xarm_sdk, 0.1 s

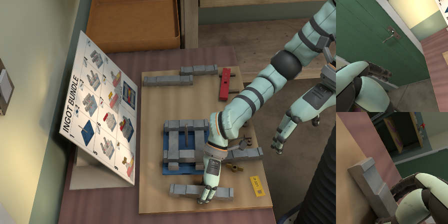R 550 -209 31, 30 -18 -94, 63 77 5, 42, tips 12 12 104, 18 67 105, 3 67 105. L 468 -35 403, 0 0 -100, -100 0 0, 81, tips 13 10 103, 18 -89 104, 3 -90 105. Base. Camera 885 228 962, -33 -59 -74, -84 54 -5
right.set_servo_cartesian([550.2, -209.3, 31.0, 176.8, 19.9, 139.6])
right.set_gripper_position(438)
right.move_thumb(12.3, 12.4, 104.4)
right.move_index(18.0, 66.5, 105.2)
right.move_middle(3.4, 66.5, 105.4)
left.set_servo_cartesian([468.5, -35.2, 402.7, 179.9, 0.1, -90.0])
left.set_gripper_position(850)
left.move_thumb(12.7, 10.3, 103.3)
left.move_index(17.8, -89.0, 104.3)
left.move_middle(3.4, -89.5, 105.3)
base.move(0.0, 0.0, 0.0)

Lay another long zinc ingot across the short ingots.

right.set_servo_cartesian([550.4, -208.8, 28.6, 176.8, 20.0, 139.6])
right.move_thumb(12.4, 12.1, 104.4)
right.move_index(18.0, 66.7, 105.3)
right.move_middle(3.4, 66.6, 105.4)
left.set_servo_cartesian([468.5, -35.2, 402.7, 179.8, 0.1, -90.0])
base.move(-0.1, 0.0, 0.0)
